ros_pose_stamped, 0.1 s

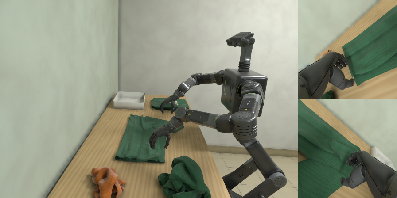R 433 -209 103, 3 0 -100, 100 0 3, 50, tips 15 15 125, 21 80 125, 4 80 126, -13 80 122, -28 81 110. L 489 300 92, 3 0 -100, -100 -1 -3, 50, tips 15 -14 124, 21 -79 125, 4 -79 125, -13 -80 122, -27 -82 110. Base. Camera 524 1378 678, 3 -96 -29, -100 -5 5
right_pose: {position: {x: 0.4330, y: -0.2092, z: 0.1027}, orientation: {x: 0.706, y: 0.708, z: 0.009, w: 0.010}}
right_gripper: {position: 0.0500}
right_thumb: {thumb_x: 0.0149, thumb_y: 0.0146, thumb_z: 0.1245}
right_index: {index_x: 0.0213, index_y: 0.0795, index_z: 0.1254}
right_middle: {middle_x: 0.0042, middle_y: 0.0795, middle_z: 0.1256}
right_ring: {ring_x: -0.0130, ring_y: 0.0801, ring_z: 0.1215}
right_little: {little_x: -0.0277, little_y: 0.0813, little_z: 0.1095}
left_pose: {position: {x: 0.4892, y: 0.2996, z: 0.0918}, orientation: {x: -0.709, y: 0.705, z: -0.008, w: 0.011}}
left_gripper: {position: 0.0497}
left_thumb: {thumb_x: 0.0146, thumb_y: -0.0145, thumb_z: 0.1243}
left_index: {index_x: 0.0209, index_y: -0.0789, index_z: 0.1253}
left_middle: {middle_x: 0.0038, middle_y: -0.0795, middle_z: 0.1253}
left_ring: {ring_x: -0.0128, ring_y: -0.0800, ring_z: 0.1217}
left_little: {little_x: -0.0275, little_y: -0.0820, little_z: 0.1097}
base: {forward: 0.0000, left: 0.0000, turn_left: 0.000}

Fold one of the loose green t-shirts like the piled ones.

right_pose: {position: {x: 0.4348, y: -0.2099, z: 0.1018}, orientation: {x: 0.706, y: 0.708, z: 0.008, w: 0.009}}
right_thumb: {thumb_x: 0.0150, thumb_y: 0.0144, thumb_z: 0.1245}
right_middle: {middle_x: 0.0042, middle_y: 0.0796, middle_z: 0.1255}
right_ring: {ring_x: -0.0130, ring_y: 0.0803, ring_z: 0.1215}
right_little: {little_x: -0.0276, little_y: 0.0815, little_z: 0.1095}
left_pose: {position: {x: 0.4911, y: 0.2989, z: 0.0912}, orientation: {x: -0.709, y: 0.705, z: -0.008, w: 0.011}}
left_thumb: {thumb_x: 0.0147, thumb_y: -0.0143, thumb_z: 0.1243}
left_middle: {middle_x: 0.0038, middle_y: -0.0790, middle_z: 0.1252}
left_ring: {ring_x: -0.0128, ring_y: -0.0802, ring_z: 0.1218}
left_little: {little_x: -0.0274, little_y: -0.0822, little_z: 0.1097}
base: {forward: -0.0054, left: 0.0016, turn_left: 0.000}
